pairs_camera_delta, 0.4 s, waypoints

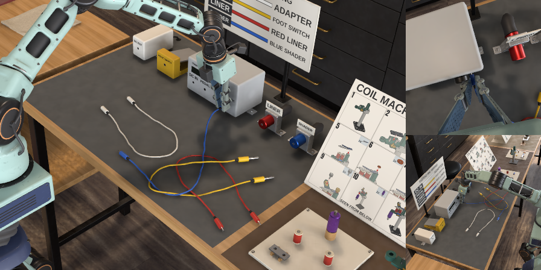R 57 -93 1929, 13 66 74, 69 47 -55, 11. Base. Camera 1175, 5 -78 -62

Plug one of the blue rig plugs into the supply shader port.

position x=+11 y=-7 z=+8 rotation rx=+0.4 ry=+0.3 rz=-0.3 grip=-11 | base forward=+0 left=+0 turn_left=+0.0
